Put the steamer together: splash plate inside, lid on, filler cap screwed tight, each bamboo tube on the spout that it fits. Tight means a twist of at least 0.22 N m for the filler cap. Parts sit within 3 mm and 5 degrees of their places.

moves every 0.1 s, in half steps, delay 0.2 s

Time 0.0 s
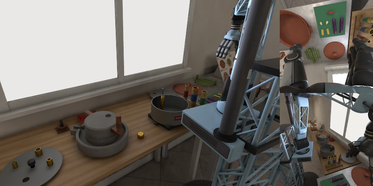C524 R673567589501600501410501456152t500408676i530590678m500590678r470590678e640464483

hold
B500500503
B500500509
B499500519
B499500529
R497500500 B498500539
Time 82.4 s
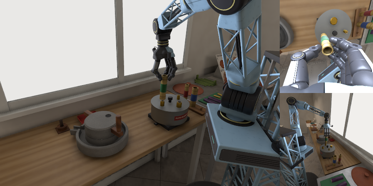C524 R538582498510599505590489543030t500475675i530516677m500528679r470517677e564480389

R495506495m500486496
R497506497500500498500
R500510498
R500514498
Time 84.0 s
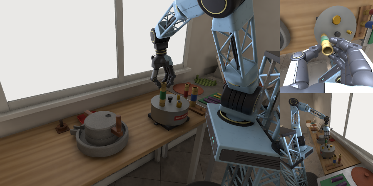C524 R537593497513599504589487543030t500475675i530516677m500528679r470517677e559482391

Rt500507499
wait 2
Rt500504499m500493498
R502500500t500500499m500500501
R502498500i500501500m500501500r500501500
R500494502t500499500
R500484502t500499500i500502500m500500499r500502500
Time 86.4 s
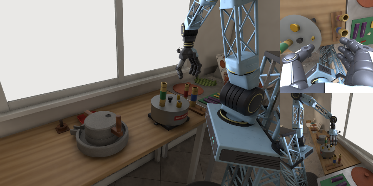C524 R582589531509600503590490543077t500449676i530549678m500550678r470549678e578465426

R531526525e528494541
R526524520e511498533
R526522520502500500500e493502531
R528524522e473508529
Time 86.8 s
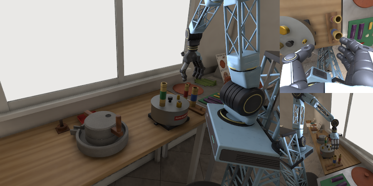C524 R590595537509600503590491543077t500449676i530549678m500550678r470549678e587462438

R528526522e458514532
R531528525e453518537
R535530526e452520543
R533532526e458520544
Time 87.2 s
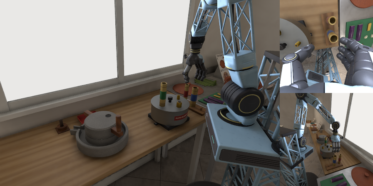C524 R596601542509600504590491543077t500449676i530549678m500550678r470549678e583464445

R524526520
R517518514
R513512507502500502500
R507508504
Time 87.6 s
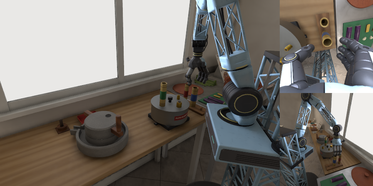C524 R603607546509600504590491543077t500449676i530549678m500550678r470549678e574468454

R503504503500500500500
hold
hold
hold
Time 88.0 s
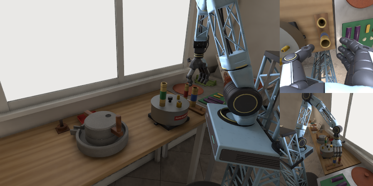C524 R604608547508600504590491543077t500449676i530549678m500550678r470549678e574468456

hold
R500500500
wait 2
R500514500t500503500i500496500m500497500r500496500
R500530500t500507500i500493500m500493500r500493500
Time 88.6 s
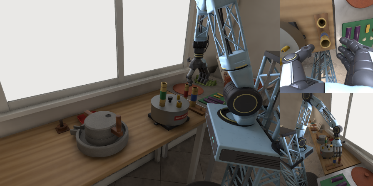C524 R604608547508600504590491543077t500449676i530549678m500550678r470549678e574468457

R502548500t500510500i500490500m500490500r500490500
R502554500t500512500i500489500m500489500r500489500
R502546498t500512500i500488500m500488500r500488500
R500530500t500512500i500488500m500488500r500488500
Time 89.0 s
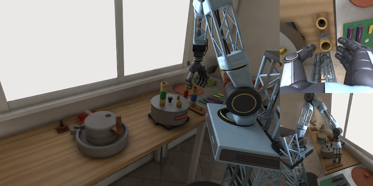C524 R604615547508600503590491543063t500456676i530542678m500542678r470542678e572470461

Rt500512500i500488500m500488500r500488500
R500504500t500512500i500489500m500489500r500489500
Rt500503499i500499500m500498499r500499500
R500500498t500505498i500501499m500496498r500501499
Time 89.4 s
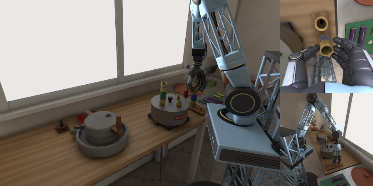C524 R604621548508600504590491543038t500468676i530527678m500529679r470527678e569472466

Rt500507497i500500499m500493497r500500499
Rt500508497m500493498
Rt500509497i500496499m500491498r500496499
Rt500508498
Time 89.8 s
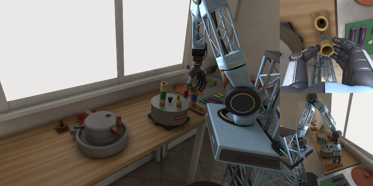C524 R604621547508600504590491543036t500471676i530526677m500530678r470526677e569472466

R500496500m500490498
R500486500
R498474500m500489497
R497462497
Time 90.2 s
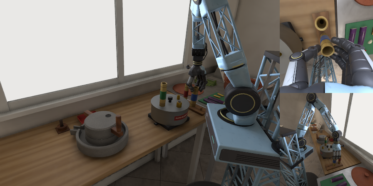C524 R604620547508600504590491543036t500472675i530523677m500531679r470523677e570472466

R493454492
R489454485e543474454
R486460479
R485462476
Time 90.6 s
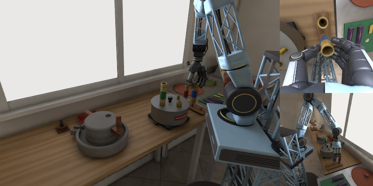C524 R603612546508600504590491543036t500472675i530522677m500531679r470522677e573469460

R480464477
R482466478
R486472481
R486474481
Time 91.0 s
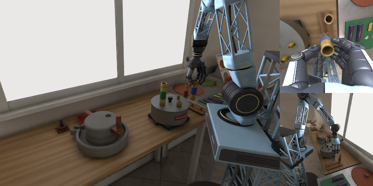C524 R599604541508600504590491543036t500472675i530522677m500531679r470522677e581465449

R484474480
R484472480e492500461
R486472481e468508458
R480470477500500498500e446516447
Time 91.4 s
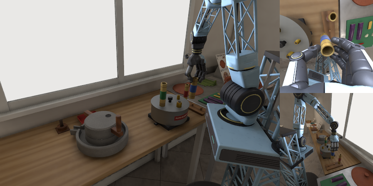C524 R596599537508600504590491543036t500472675i530522677m500531679r470522677e586463442

R476462468e424526434
R471456463e418534425
R470454461e439532425
R467452456
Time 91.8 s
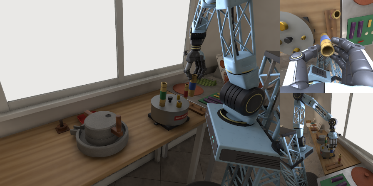C524 R592591532509600505590490543036t500472675i530522677m500531679r470522677e576466430

R462446449498498500500
R452444438498498498500
R444444426
R436452418498500498500e475550390
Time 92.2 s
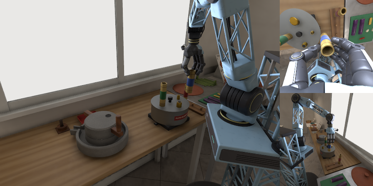C524 R584581522509599505589490544036t500472675i530522677m500531679r470522677e565473412

R431472411e482552394
R433498414e488550407
R444528430498500500500e491540430
R461544453
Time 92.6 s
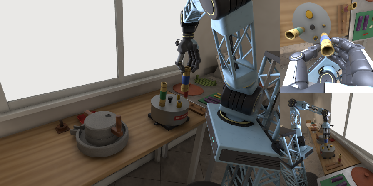C524 R571572505510599506589488544036t500472675i530522677m500531679r470522677e558484389

R479540473
R490526490
R497516495
R498510498
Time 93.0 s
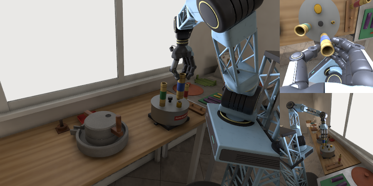C524 R563580496511599506589488544036t500472675i530522677m500531679r470522677e556491378

hold
R500502500
hold
hold
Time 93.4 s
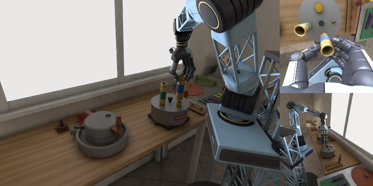C524 R563581495511599505589488544036t500472675i530522677m500531679r470522677e556491378

hold
R502502498498500500500
R503508495
R503510495498500500500
R501512496
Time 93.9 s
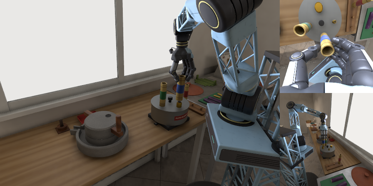C524 R563582495511599505589488544036t500472675i530522677m500531679r470522676e556491378

R500512498
R500514500
R500516500
R502518500m500488497
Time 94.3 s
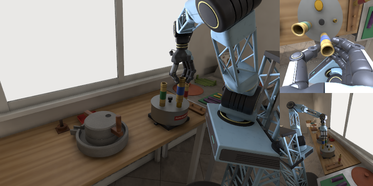C524 R563585494511599504589489544036t500472675i530522677m500531679r470522677e556491378

R502522500
R500526500
R500526500
R500522500
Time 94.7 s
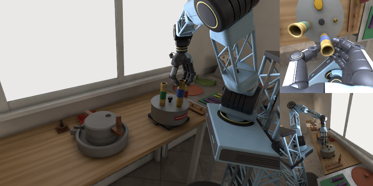C524 R564589494511599504589489544036t500472675i530522677m500531679r470522676e555490379

R500516500
R500510500
hold
hold
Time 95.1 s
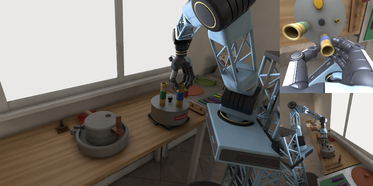C524 R563593494511599504589489544036t500472675i530522677m500531679r470522677e554490381

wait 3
Rt500503499m500494498
R500498500t500501500m500499500
Rt500499500i500501500m500501500r500501500
R500496500t500499500
R500486502t500499500i500502500m500501500r500502500
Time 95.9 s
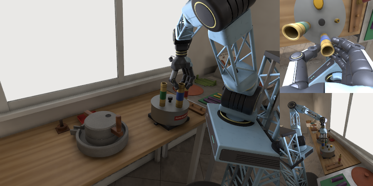C524 R563593494511599504589489544037t500471675i530522677m500531679r470522677e554490381

R500472502t500499500i500502500r500502500
R504460511t500495500i500506500m500505500r500506500
R507452522t500491500i500511501m500507499r500511501e509486514
R514446546t500489500i500514501m500509499r500514501e508472541
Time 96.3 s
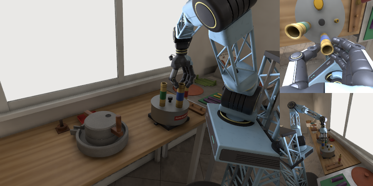C524 R563590494511599504589489544040t500470676i530524677m500533679r470524677e555491380

R523444571t500488500i500514501m500509499r500514501e506462567
R533458593i500510501m500506500r500510501
R541476605500500502500m500502500
R541498601
